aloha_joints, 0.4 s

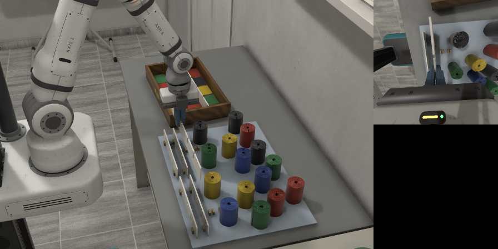R joints -12 20 131 -1 29 102, 433 80 926, 0 -1 -100, 100 1 0, 3. Torso joints 521. Base. Camera 178 -1071 1804, 19 78 -60, 97 -24 -1
[-0.213, 0.343, 2.294, -0.012, 0.506, 1.787, 0.03, 0.521, 0.000, 0.000, 0.000]

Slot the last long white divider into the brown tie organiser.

[-0.444, 0.438, 2.146, -0.008, 0.556, 1.999, 0.00, 0.521, 0.000, 0.000, 0.000]
